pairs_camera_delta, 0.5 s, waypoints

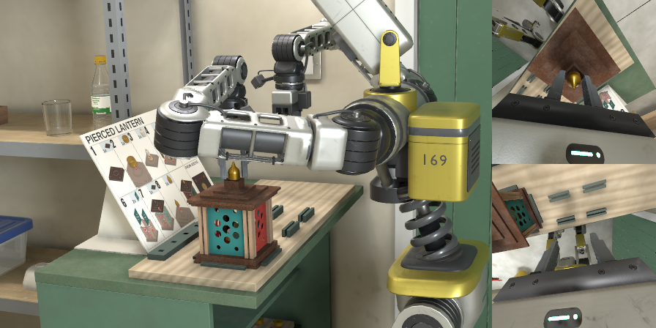R 102 -51 1816, 5 97 23, 37 -23 90, 59. L -25 16 1659, 4 97 23, -99 8 -15, 33. Base. Camera 1440, -4 -97 -23

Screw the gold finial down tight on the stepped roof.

R: position x=+0 y=+0 z=+0 | L: position x=+0 y=+0 z=+0 rotation rx=-2.7 ry=-61.7 rz=-14.4 | base forward=+0 left=+0 turn_left=+0.0
